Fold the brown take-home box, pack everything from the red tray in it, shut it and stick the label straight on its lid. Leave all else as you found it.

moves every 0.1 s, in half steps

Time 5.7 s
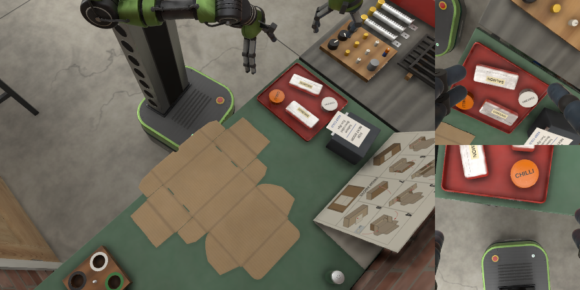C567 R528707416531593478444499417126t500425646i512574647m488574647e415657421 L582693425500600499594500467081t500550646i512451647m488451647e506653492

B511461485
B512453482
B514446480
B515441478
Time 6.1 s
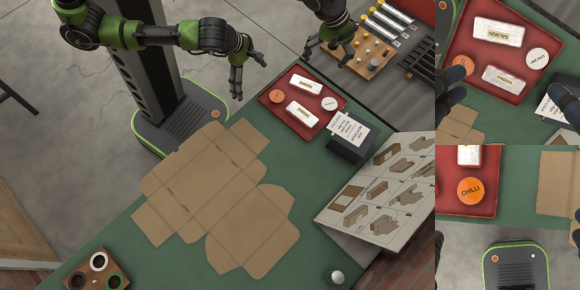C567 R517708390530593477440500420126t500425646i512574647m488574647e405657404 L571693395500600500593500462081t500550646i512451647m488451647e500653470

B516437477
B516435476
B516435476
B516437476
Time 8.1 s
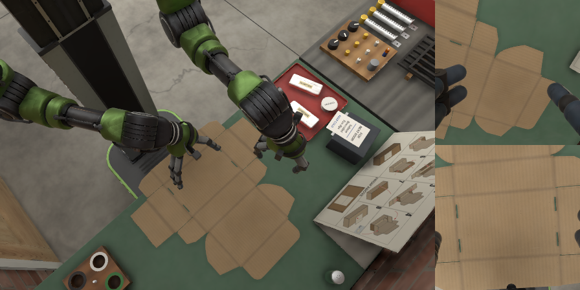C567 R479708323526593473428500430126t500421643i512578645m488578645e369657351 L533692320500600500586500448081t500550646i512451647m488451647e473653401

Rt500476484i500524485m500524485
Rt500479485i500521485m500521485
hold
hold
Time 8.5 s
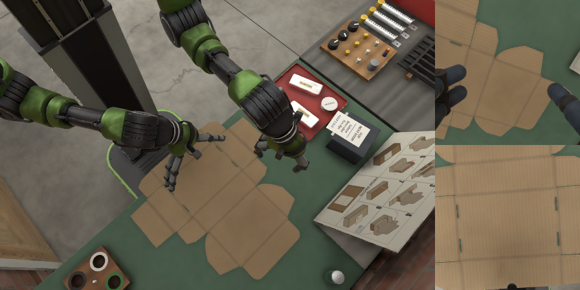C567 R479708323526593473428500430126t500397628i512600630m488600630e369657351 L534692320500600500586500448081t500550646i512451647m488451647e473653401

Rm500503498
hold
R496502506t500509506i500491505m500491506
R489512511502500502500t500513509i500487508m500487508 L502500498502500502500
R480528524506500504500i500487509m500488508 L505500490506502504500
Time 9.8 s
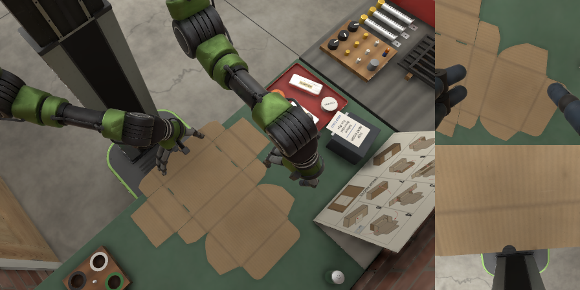C567 R463731341511599488428500431126t500416640i512583641m488583641e361656352 L539694312486598515582519446081t500550646i512451647m488451647e484645385

R460568543511500509500i500501500m500501500 L516502471513504515500
R473558530504500502500m500501500 L516502471513506515500
R485544517495500494500 L516502471513506513500
R493532509487500487500 L514502475511504511500
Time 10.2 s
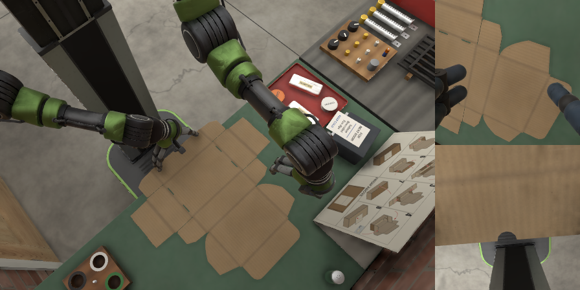C567 R457741347508599491427500431126t500415640i512584641m488584640e360656351 L542695307479595523578531445081t500550646i512451647m488451647e491636375

R496524506480500480500 L512500481509502509500
R496520504474500476500 L507500489505502506500
R494518503472500474500
R496516504472500474500
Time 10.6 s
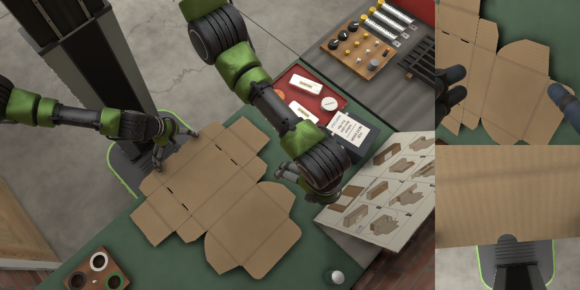C567 R457745347520596479427500432126t500414639i512584641m488584640e355655349 L543695304475593528575537446081t500550646i512451647m488451647e495630370

R496514504476500476500m500499501
R498512504480500480500
R498508504487500487500t500501501
hold
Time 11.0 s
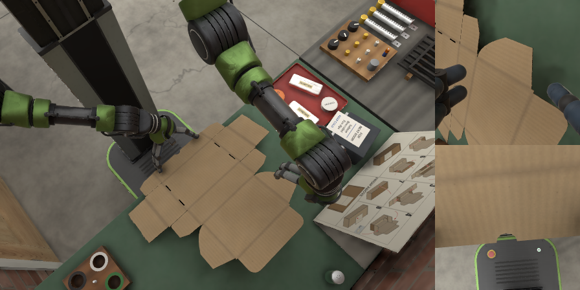C567 R457747347531589467427500432126t500414639i512584641m488584641e353654346 L543695304475593527575537446081t500550646i512451647m488451647e495630370

hold
R498502502498500498500
Rt500501500
hold
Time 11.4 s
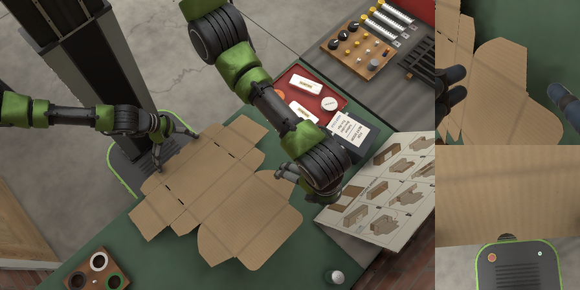C567 R457747347533588466427500431126t500415640i512584640m488584641e352654345 L543695304475593527575537446081t500550646i512451647m488451647e495630370

hold
Rm500499500 L498512502502500502500t500499500i500501500m500502500
Rt500501501 L496528502504500504500t500496500i500505500m500505500
L492552503507500507500
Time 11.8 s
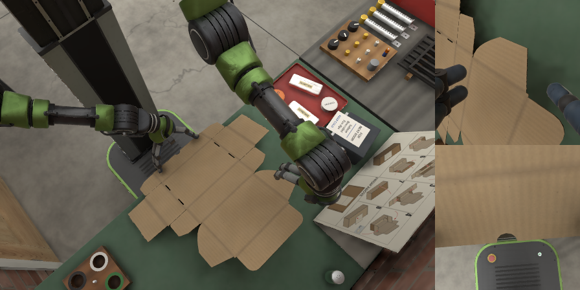C567 R457747347533588466427500431126t500415639i512584640m488584641e352654345 L543697304474592528575538446079t500549646i512452647m488453647e496629369

L487570507509500509500t500496500i500505500m500505500
L481570514507500507500t500496500i500505500m500505500
Rt500502501 L476560522506500504500t500495500i500505500m500505500
L476542524t500495500i500505500m500505500
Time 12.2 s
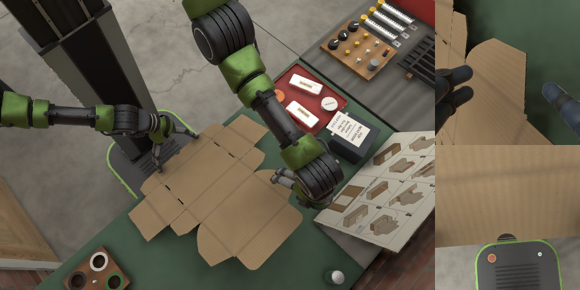C567 R457747347533588466427500431126t500415640i512584640m488584641e352654345 L541708306470590533573544448068t500543646i512459647m488459647e498624365

Ri500499501 L480526520t500495500i500505500m500505500
L487512513t500495500i500505500m500505500
Lt500495500i500505500m500505500
Rt500501500 Lt500495500i500505500m500505500
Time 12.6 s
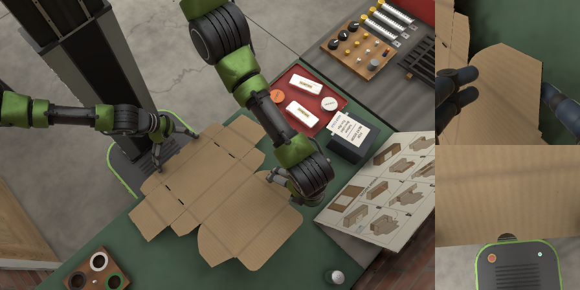C567 R457747347533588466427500431126t500415640i512584641m488584641e352654345 L538711308470589533573544448056t500538646i512464647m488464647e496627367

Rm500501500 L498500502t500495500i500505500m500505500
Ri500498500m500501500 Lt500495500i500505500m500505500
Rm500500501 Lt500495500i500505500m500505500
Rm500499500 Lt500494500i500505500m500505500
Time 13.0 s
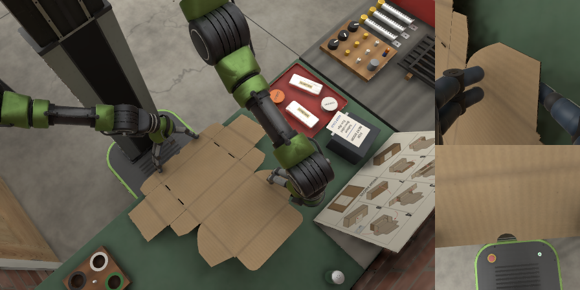C567 R457747347533588466427500431126t500415639i512584640m488585641e352654345 L538712308470589533573544448045t500532646i512470647m488470647e496627367

Lt500494500i500505500m500505500
Rt500501501 Lt500494500i500505500m500505500
Ri500500501m500498501 Lt500494500i500505500m500505500
Rt500505503i500497502m500495503 Lt500494500i500505500m500505500
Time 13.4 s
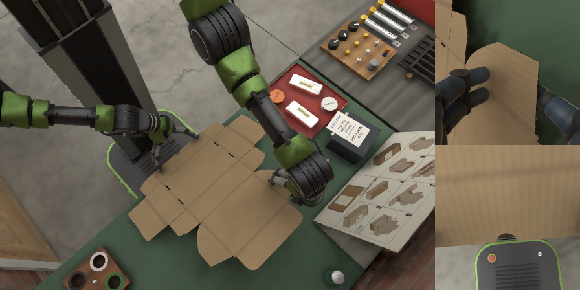C567 R457747347533588466427500431126t500415639i512584640m488584640e352654345 L538712308470589533573544448032t500525646i512475647m488475647e496627367

Rt500509504i500493503m500491504 Lt500494500i500505500m500505500
Rm500493503 Lt500494500i500505500m500505500
Rt500504502i500496502m500497501 Lt500494500i500505500m500505500
Rt500501501i500499501m500501500 Lt500494500i500505500m500505500
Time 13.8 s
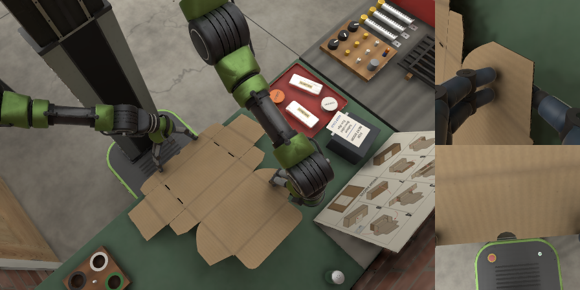C567 R457747347533588466427501431126t500420642i512581642m488578643e352654345 L538712308470589533573544448020t500518646i512481647m488481647e496627367

Lt500494500i500505500m500505500
Rt500499499i500501500m500502499 Lt500499500i500505500m500501500
Rm500502499 Li500505500
Rt500498499 Li500503499
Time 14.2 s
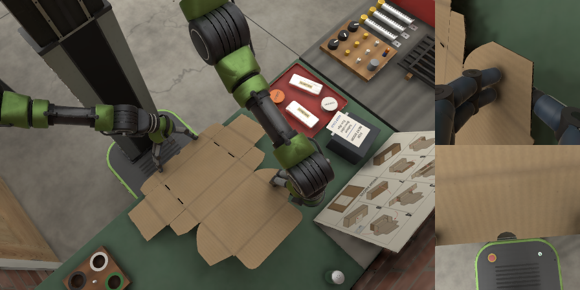C567 R457747347533588466427501431126t500419641i512582642m488580642e352654345 L538712308470589533573544448014t500515646i512486647m488482647e496627367

Rm500502499 Lt500493498m500505499
Lt500488496i500505498m500508498
Lt500486494i500507497m500510496
R500500502t500499500 Lt500491496i500508497m500510496
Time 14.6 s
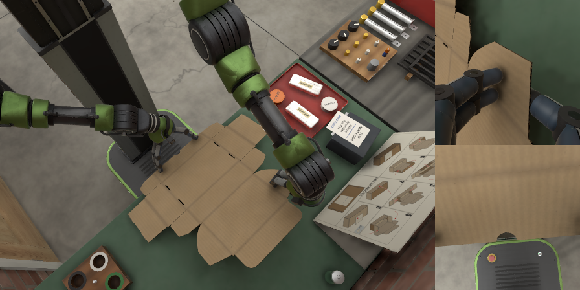C567 R457747347533588466427500431126t500418641i512582642m488582642e352654345 L538712308470589533573544448006t500508644i512487646m488484647e496627367

R496490500498500500500t500498499i500502499m500502499 Li500509496m500511496
R492476495494502500500t500497498i500503498m500503498 Lm500510497
R488458481490502497500t500496498i500504498m500504498 Lt500495498m500509497
R487444465486504495500t500497498i500503498
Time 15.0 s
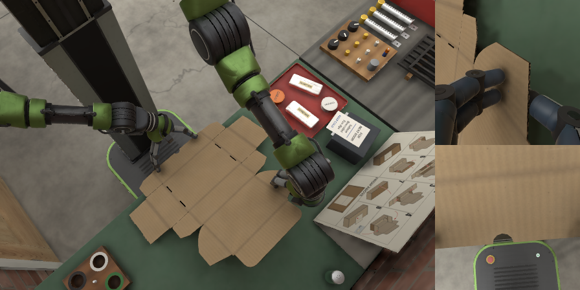C567 R456744346533587463427499432126t500415639i512584640m488584640e350653344 L538712308469589533573544448003t500508643i512489645m488487646e496627367

R489444439487504493500m500502499
R496454421489502493500
R501474414490502495500 L498498504
R509490420492500495500 L498498504
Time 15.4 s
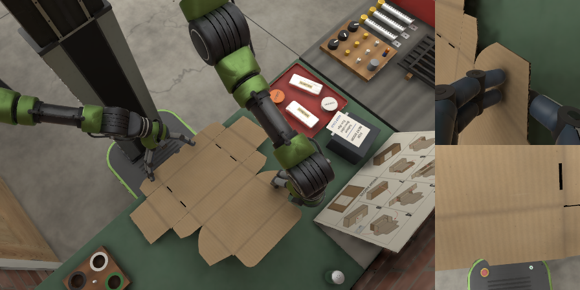C567 R455736334535583458426497433126t500413638i512586639m488586639e345652350 L538711308470589533573544448002t500508644i512490645m488488646e496627367

R511506437 L498496506496500498500
R514516453 L495492508494500496500
R512520471 L491488511493500493500
R509518485 L485486515491500491500
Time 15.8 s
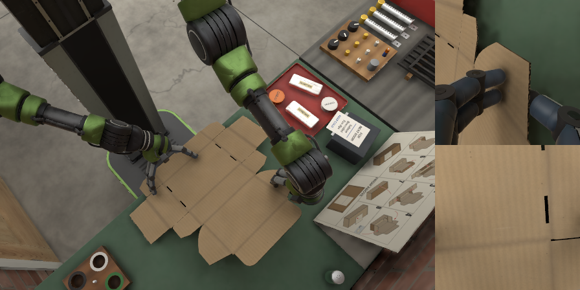C567 R458738325537582456426497433126t500413638i512586639m488586639e349653355 L538711309471591531574542447002t500508644i512490645m488488646e494632371

R504516494 L480488522489500489500
R502514496 L476490526489500489500
R502516498 L471494532489500489500i500505499m500506498
R502516498 L467496535489500489500
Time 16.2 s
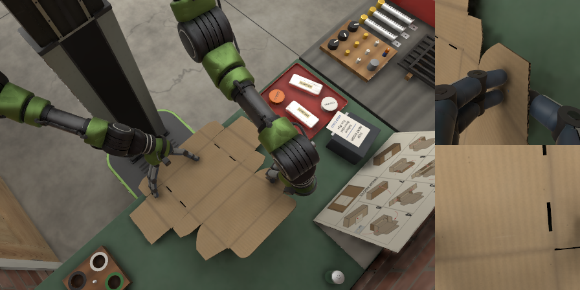C567 R458740324537582456426497433126t500412638i512586639m488586639e351653355 L534709312477594525576534445000t500508644i512491644m488490645e487641380

R502516498 L460496543487500489500t500494498m500504499
R502514498 L454492550485500489500
L445482560483500485500t500494498
R500508500t500501501 L436476567481500482500t500494498i500505498m500504498
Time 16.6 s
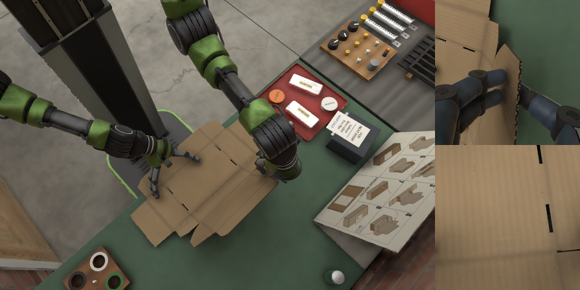C567 R459742324537582456426497433126t500412638i512586639m488587639e352654355 L528708319484597517578523442000t500507643i512491645m488490645e477650394

L430474574480500480500m500505498
Rm500498501 L425478578478500480500
R498504500 L425488580478500478500
R496500500 L427496578478500478500
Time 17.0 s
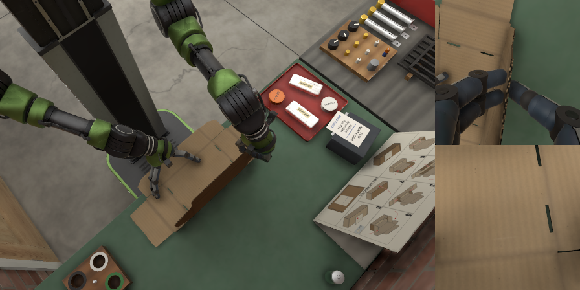C567 R459743324536582456426496433126t500412638i512586639m488587638e353654355 L516704331496600505580506440000t500506643i512492645m488490645e463657415

R492490497504500500500t500502501m500497502 L436504571480500480500i500506498
R483478491506500502500 L447508560481500484500
R466462473509500507500 L460510543485500489500m500505498
R446452451513500509500t500500499m500501500 L471510530489500491500
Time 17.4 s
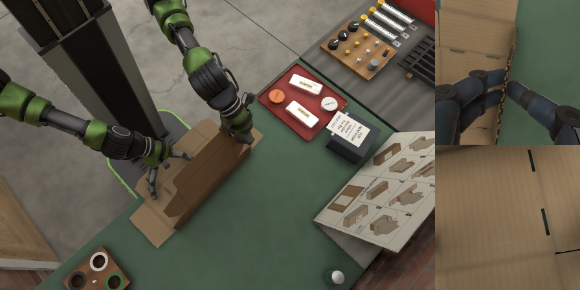C567 R456740322535584458426497433126t500414639i512586639m488585640e351653357 L507705341507600493580491441000t500506643i512492645m488490645e454657434

R424450425517498511500t500499499m500501499 L480510520493500493500
R411450408519498512500m500501499 L484512519495500494500
R404452394521498514500 L480518522491500491500
R403452384523498516500 L471526530487500487500
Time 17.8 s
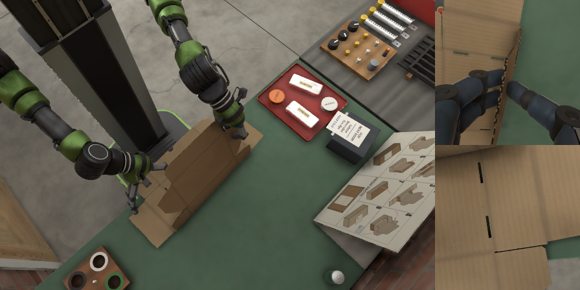C567 R443732308530590468427500432126t500413638i512586639m488586639e355652371 L504706344511599489579484441000t500506643i512492645m488490645e451656441

R408454376521500518500 L458542545481500482500
R418456373518500520500 L449560558476500478500
R450464375 L443578563470500473500
R490474381501502508500 L443588563468502469500t500497499i500508496
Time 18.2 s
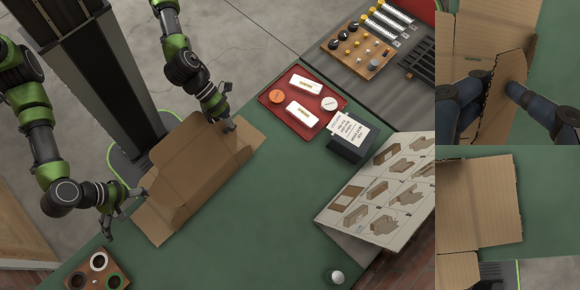C567 R430725288523595478428502431126t500413638i512586639m488586639e371656366 L496713353523595477577468445000t500505643i512491646m488490645e450652458

R529484394494502502500 L450584552470502471500
R552492408488502497500 L461574541474504476500
R552496432488502497500 L474552526479502484500
R538498457490502497500 L485530513
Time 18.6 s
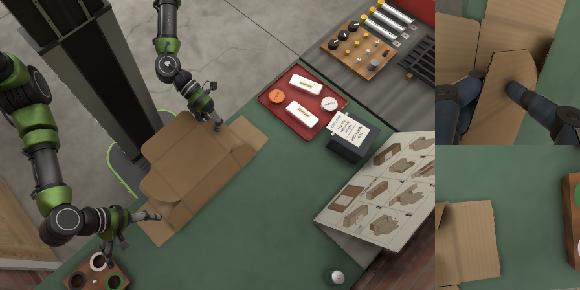C567 R436723272523594474427499432126t500413638i512586639m488586639e376658353 L490725360536585463570449451000t500506643i512491646m488490645e459648466

R520500480 L492514505
L496508504
hold
hold
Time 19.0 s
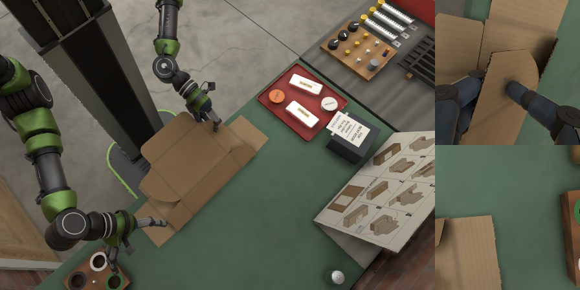C567 R439723269523593471426498432126t500413638i512586639m488586639e377658351 L489727360538584460569446452000t500506643i512491646m488490645e461648466

L498502502502500500500
hold
hold
hold
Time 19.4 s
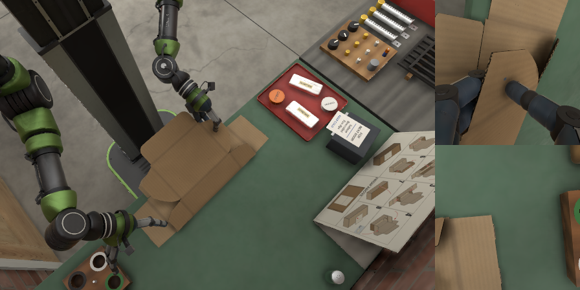C567 R439723269524593471426498432126t500413638i512586639m488586639e377658351 L489727360538584460569446452000t500506643i512491646m488490645e461648466

R511504507
R529512516
R555526535
R574536550
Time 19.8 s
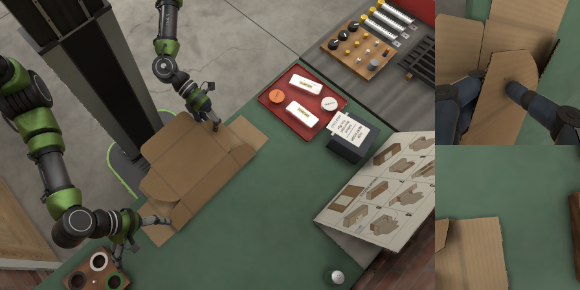C567 R443725271523593471426498432126t500413638i512586639m488586639e377658350 L489727360538584461569446452000t500506643i512491646m488490645e461648466

R577544569
R568546580 Lt500497500i500510495m500506497
R544546580 L498504502500500500500
R522542570 L498508502498500498500
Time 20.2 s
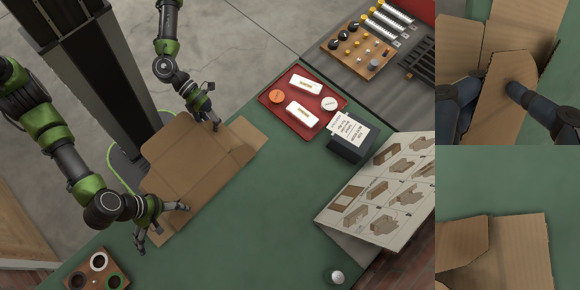C567 R454732283523593471426497432126t500413638i512586639m488586639e375658352 L489727360538584460569446452000t500506643i512491646m488490645e461648466

R502536550 L496512504
R493532536 L496516506496502496500
R490524519 L496514504
L498512504
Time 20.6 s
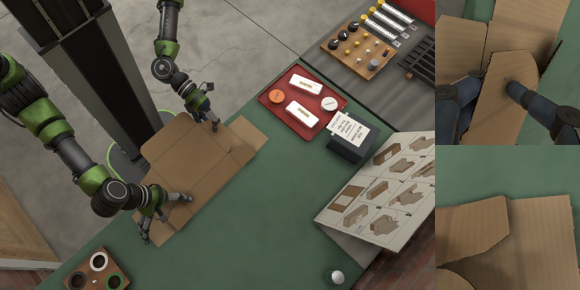C567 R455737290524593471426498433126t500413638i512586639m488586639e373657354 L488729361540582458568443453000t500506643i512491646m488490645e462648466

R494504502 L500504500
R497492490 L502498498504500502500
R495476467t500500501 L502492496506500504500
R487462441 L502490494505500506500
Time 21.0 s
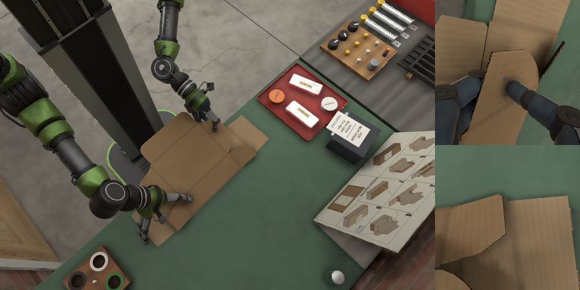C567 R454736288524593472426499433126t500412638i512586639m488586639e374657354 L488729361539582458568443453000t500506643i512491646m488490645e462648466

R467452419 L502490496
R443448411 L502494496504500504500
R424448425
R420448443
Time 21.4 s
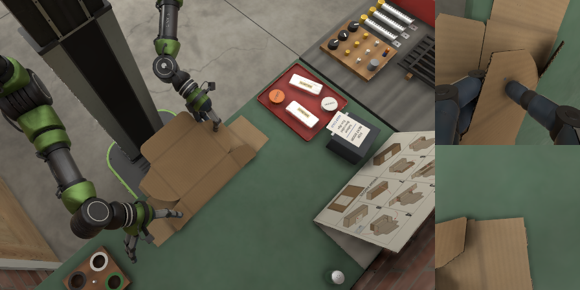C567 R447728275524593471427498432126t500413639i512586639m488586639e377658351 L489727360538583460569446452000t500506643i512491646m488490645e461648466

R434460469
R455472484
R476486494
hold
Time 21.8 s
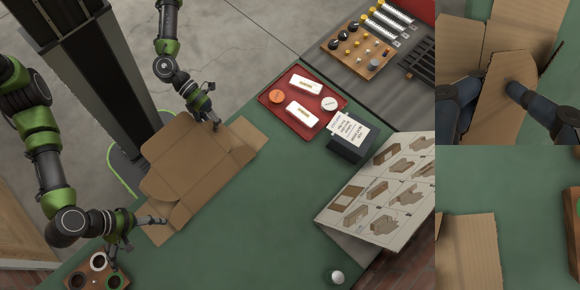C567 R438723270524593471427498432126t500413639i512586639m488586639e377658352 L489727360538584460569446452000t500506643i512491646m488490645e460648466

R496498500500500500500
hold
hold
Rt500502501i500498502m500498502 L500496498502500502500i500508496m500505499
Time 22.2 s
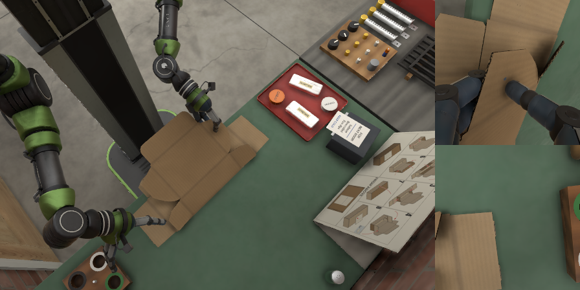C567 R438723270524593471427498432126t500413639i512586639m488586639e377658352 L489727360537584460569446452000t500506643i512491646m488490645e460648466

L504490496506500502500t500499500i500503499m500502500
Rt500502501i500498501m500498501 L511472487511498509500t500501500i500499500m500499500
L522454476517498515500t500503500i500498500m500498499
L535434461524498522500t500504500i500497499m500497499
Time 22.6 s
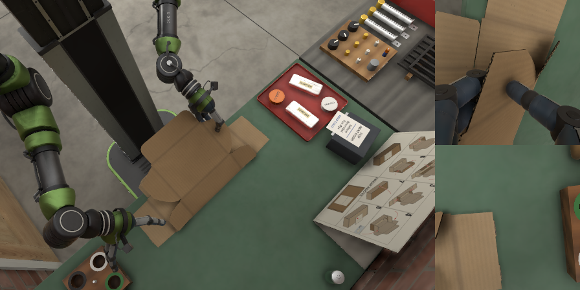C567 R438723270524593471427498432126t500415639i512584641m488583641e377658352 L491723358533588466573454449002t500508643i512489646m488488646e457648466

L548420448530500527500t500505500i500496499m500496499
L560416433532500531500t500514501i500490500m500489500
L567422423533502533500t500513502m500489501
R502500504 L573434418535504533500i500493501
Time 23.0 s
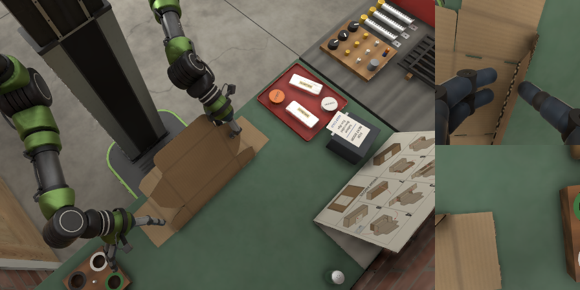C567 R438723270524593471427498432126t500415640i512584640m488584641e377658352 L501710348517597483579477444024t500520645i512480646m488478646e449654452

R507502515498500498500 L577446418535504533500m500499501
R515506541494500496500 L574454430530504529500
R524510570493500493500 L568458449524502522500
R538518595491500493500 L563454485515496513500
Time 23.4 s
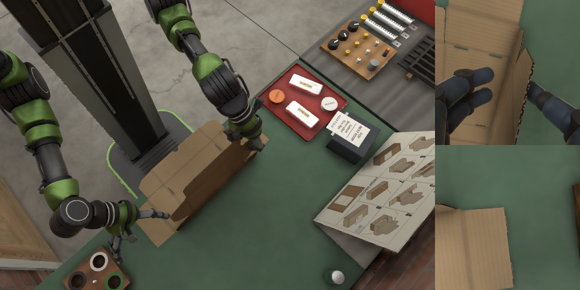C567 R441724277526591469426498432126t500415640i512584640m488584640e374657357 L513703336500600500580500440027t500523645i512478647m488478646e458658425

R553522609491500491500 L563448519509488507500
R572530604491500493500 L564448549504476502500
R585534589493500493500 L567454564502468500500
R583534569 L559466561500466498500
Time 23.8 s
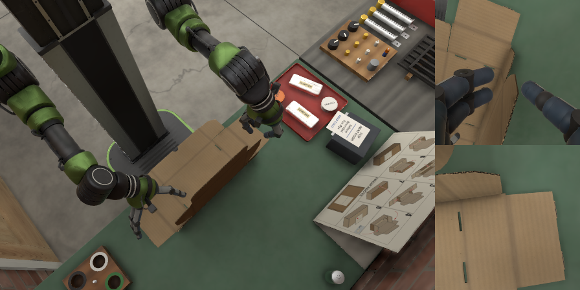C567 R452729293529589464426496433126t500415640i512584640m488584640e366656362 L524694344498600502588503452027t500523645i512478647m488478646e461658420

R572530550 L548476548500472498500
R548520530 L530486531500482498500
R525510516 L515492517
hold
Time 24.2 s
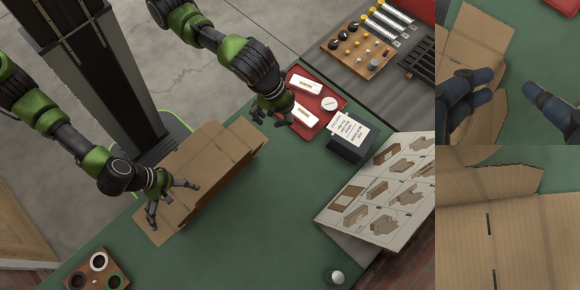C567 R460733298529589464426497433126t500415640i512584640m488584640e366656358 L529692349498600502592502461027t500523645i512478647m488478646e461658420

L498498506500498500500
hold
hold
hold
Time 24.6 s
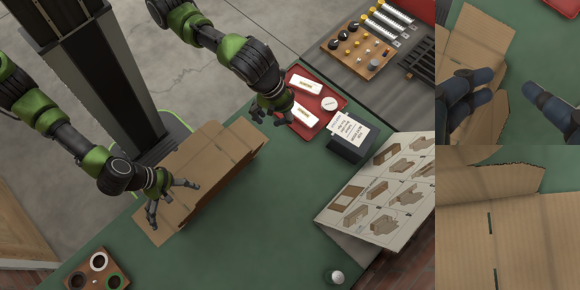C567 R460732299530589464426497433126t500415640i512584640m488584640e366656358 L529692349498600502592502462027t500523645i512478647m488478646e461658421

hold
hold
R504510500 L485502517496490496500
R510522501500498498500 L469506540491476491500
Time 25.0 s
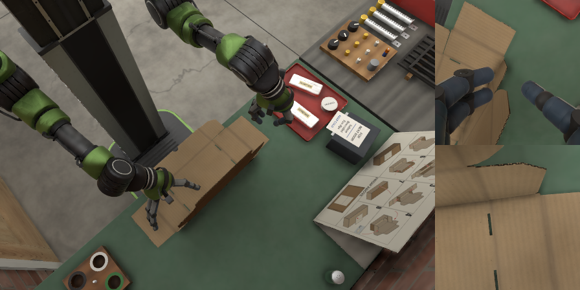C567 R461733298530589464426497432126t500415640i512584640m488584640e366657358 L528693350499600501593501464027t500523645i512478647m488478646e461658421

R516540501 L440512573479456484500
R516550503500496500500 L417518602470438479500
R512548503 L400522618462424477500
R504538502 L394524622455416480500
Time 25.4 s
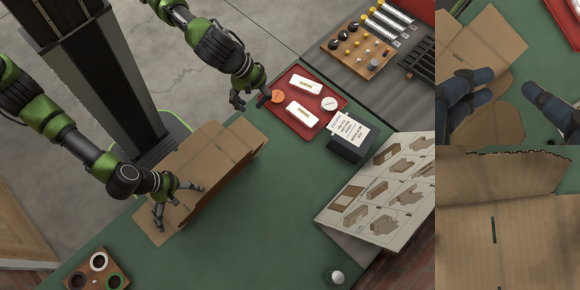C567 R463741298530589465427498431126t500415640i512584640m488584640e370657355 L515696366513598486599487500027t500523645i512478647m488478646e446655442

R498526506 L397532604453410486500
R491516509 L403542582452406496500
R480512520500500500500 L409552557451400506500
R467510531m500499501 L411560539451396514500
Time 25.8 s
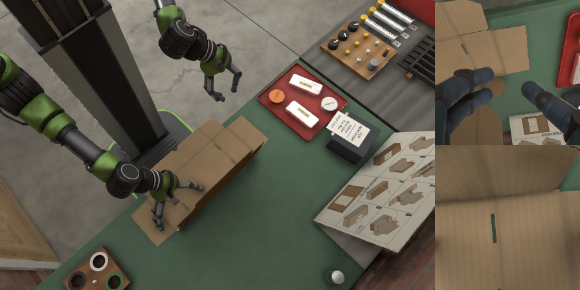C567 R462743300531588464427497431126t500414639i512584640m488586639e370657354 L498703379527591470583493555027t500523645i512478647m488478646e445647467

R459510541m500498502 L409564529450396520500
R452510544t500501500m500497502 L408568526450398524500
R450510548m500497502 L408566526448400528500
R450510546502500500500m500496502 L409566529447402530500
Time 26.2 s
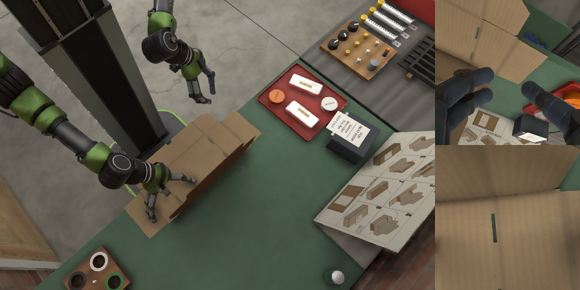C567 R456743306531588464427497431126t500414639i512584640m488586640e363656359 L484713383537584461539524589027t500523645i512478647m488478646e459645473

R457510541 L410566527445406534500
R467510531t500502501i500499500 L410568523445410536500
R478510520t500505503i500497502m500493504 L411576511447416538500
Rt500509505i500494503m500490505 L410588495451424538500
